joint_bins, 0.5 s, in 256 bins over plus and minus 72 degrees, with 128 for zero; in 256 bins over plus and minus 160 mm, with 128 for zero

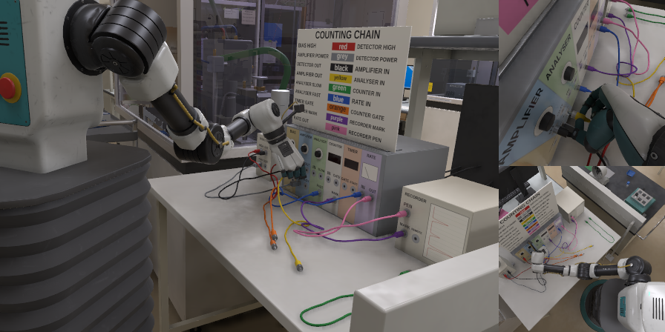R joints 44 0 54 -26 -87 142, 637 -324 890, 61 0 -79, -55 -72 -42, 3, tips 19 33 107, 18 55 109, 7 45 63, -10 43 56, -22 41 51. Torso joints 380. Base. Camera -589 -635 1266, 90 34 -27, 37 -93 3

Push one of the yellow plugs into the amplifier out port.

132 129 121 130 130 128 0 128 128 128 128 128 128 128 128 128 128 128 128 128 128 128 128 128 128 128
